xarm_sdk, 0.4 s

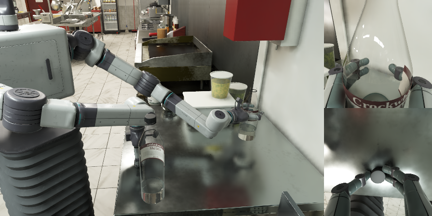R 381 240 17, 0 0 -100, 81 -59 0, 27, tips 0 -25 145, 12 18 146, -12 22 147. L 643 750 135, 34 94 -5, 94 -34 0, 43, tips 0 32 143, 12 -27 144, -12 -28 144. Camera 1015 -336 648, -60 68 -42, 75 66 -1
right.set_servo_cartesian([381.3, 240.0, 16.8, -179.8, -0.1, 53.8])
right.set_gripper_position(185)
right.move_thumb(0.0, -24.7, 145.2)
right.move_index(11.5, 17.6, 146.4)
right.move_middle(-11.5, 22.2, 146.5)
left.set_servo_cartesian([643.1, 750.0, 134.6, -176.8, -87.2, 66.7])
left.set_gripper_position(287)
left.move_thumb(0.0, 32.3, 142.6)
left.move_index(11.5, -27.3, 144.1)
left.move_middle(-11.5, -27.7, 144.3)

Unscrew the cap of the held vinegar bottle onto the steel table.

right.set_servo_cartesian([381.2, 238.9, 37.6, -179.7, -0.2, 53.8])
right.set_gripper_position(355)
right.move_thumb(0.0, -35.2, 145.3)
right.move_index(11.5, 34.0, 146.4)
right.move_middle(-11.5, 34.4, 146.5)
left.set_servo_cartesian([643.0, 749.7, 134.9, -176.8, -87.1, 66.7])
left.set_gripper_position(611)
left.move_thumb(0.0, 57.1, 144.9)
left.move_index(11.5, -54.7, 145.7)
left.move_middle(-11.5, -53.6, 145.9)
